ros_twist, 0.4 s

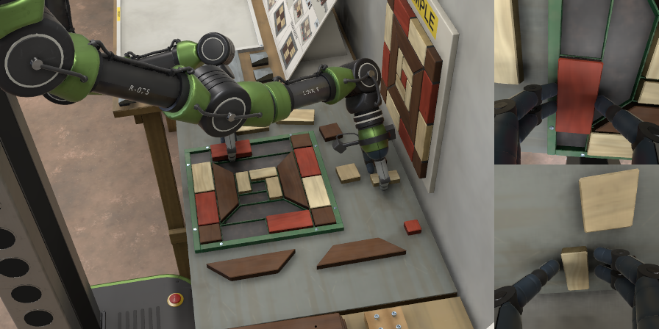R 676 -31 19, 17 0 -99, -2 100 0, 39, tips 0 -29 146, 12 28 147, -12 28 146. L 365 121 29, 0 0 -100, 0 -100 0, 40, tips 0 29 145, 12 -28 147, -12 -29 146. Base. Camera 323 -1066 1107, 5 72 -69, 99 -14 -8

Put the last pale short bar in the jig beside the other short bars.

right_twist: {linear: {x: 0.000, y: 0.000, z: 0.000}, angular: {x: 0.00, y: 0.00, z: 0.00}}
right_gripper: {position: 0.029}
right_thumb: {thumb_x: 0.000, thumb_y: 0.018, thumb_z: -0.001}
right_index: {index_x: 0.000, index_y: -0.015, index_z: -0.001}
right_middle: {middle_x: 0.000, middle_y: -0.017, middle_z: 0.000}
left_twist: {linear: {x: 0.000, y: 0.000, z: 0.000}, angular: {x: 0.00, y: 0.00, z: 0.00}}
left_gripper: {position: 0.042}
left_thumb: {thumb_x: 0.000, thumb_y: 0.029, thumb_z: 0.006}
left_index: {index_x: 0.000, index_y: -0.025, index_z: 0.004}
left_middle: {middle_x: 0.000, middle_y: -0.022, middle_z: 0.004}
cmd_vel: {linear: {x: 0.000, y: 0.000}, angular: {z: 0.000}}
